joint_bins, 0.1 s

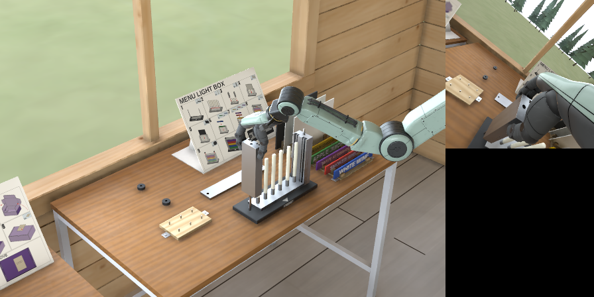R joints 32 41 77 -27 -86 37, 657 -450 261, 0 -6 -100, 27 -96 6, 58, tips 20 19 149, 31 95 150, 8 96 150, -14 52 67. Torso joints 775. Base. Camera 1550 1085 1344, -39 -76 -52, -89 46 -1

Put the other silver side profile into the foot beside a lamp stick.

128 125 123 128 135 131 96 128 128 128 128 128 128 128 128 128 128 128 128 128 128 128 128
